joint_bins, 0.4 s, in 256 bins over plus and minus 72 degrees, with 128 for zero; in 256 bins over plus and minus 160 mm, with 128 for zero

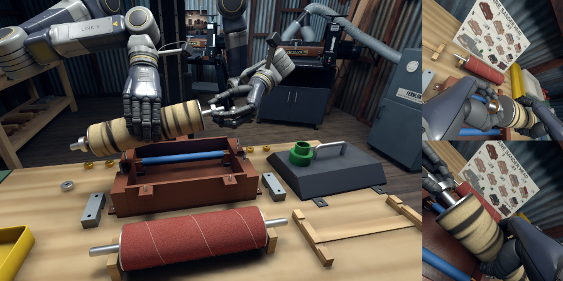R joints 29 66 -91 113 29 -95 73, 449 -65 172, 2 -10 -100, 100 5 1, 65, tips 16 8 124, 21 88 125, 4 89 126, -12 89 122, -27 85 109. L joints 78 11 -69 109 65 -74 49, 451 86 208, -1 -98 -21, -90 -8 42, 25, tips 20 -27 124, 23 -66 125, 5 -68 125, -10 -43 56, -22 -42 51. Torso joints 678. Base. Camera 931 -14 397, -86 16 -48, 18 98 0

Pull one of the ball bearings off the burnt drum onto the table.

128 128 128 128 128 128 128 134 128 128 128 128 128 128 128 128 128 128 128 128 128 128 128 137 112 134 113 157 129 49 26 127 128 128 128 127 129 128 129 128 128 128 128 128 128 128 128 128 128 128
